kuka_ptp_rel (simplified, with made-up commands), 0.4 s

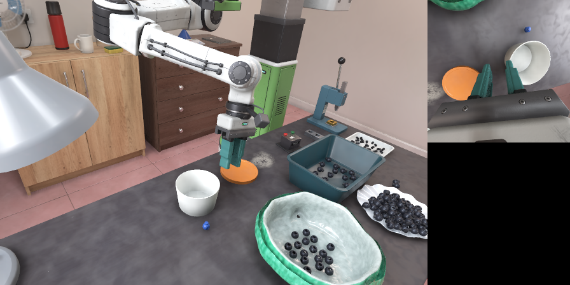R joints -14 90 -101 109 -109 79 36, 535 411 115, 22 15 -96, 97 -1 22, 28. Torso joints 335. Camera 937 796 509, -56 -64 -52, -77 63 7

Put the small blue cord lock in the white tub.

PTP_REL {A1 0.74, A2 -4.02, A3 3.03, A4 -19.51, A5 7.95, A6 -2.43, A7 -6.59}
